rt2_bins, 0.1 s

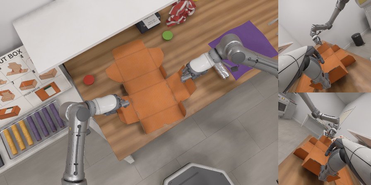R 604 -180 125, 4 33 -94, 13 93 34, 21, tips 16 25 122, 17 78 123, 7 47 80, -11 44 71. L 651 147 124, -5 -33 -94, 13 93 -34, 22, tips 15 -25 122, 17 -77 124, 7 -47 80, -11 -43 71. Base. Camera 362 193 1136, 29 -14 -95, -53 -85 -3

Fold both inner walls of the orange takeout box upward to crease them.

0 129 135 132 128 128 128 205 128 127 129 128 128 128 128 128 128 128 128 128 127 122 132 128 128 128 205 128 128 128 128 128 128 128 128 128 128 128 128 128 128 128
